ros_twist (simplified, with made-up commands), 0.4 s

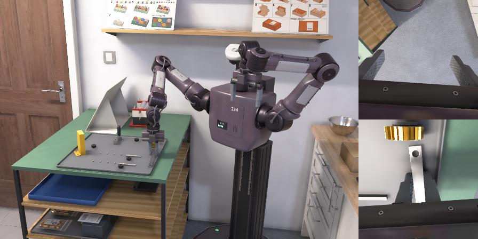R 331 -317 17, -1 0 -100, -66 75 0, 17. L 259 165 384, 0 0 -100, 0 100 0, 110. Base. Camera 1447 940 779, -68 -66 -33, -70 72 2

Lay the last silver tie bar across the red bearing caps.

right_twist: {linear: {x: -0.011, y: -0.027, z: 0.104}, angular: {x: 0.00, y: 0.00, z: 0.00}}
right_gripper: {position: 0.000}
left_twist: {linear: {x: 0.001, y: 0.000, z: 0.000}, angular: {x: 0.00, y: 0.00, z: 0.00}}
left_gripper: {position: 0.110}
cmd_vel: {linear: {x: 0.000, y: 0.000}, angular: {z: 0.000}}
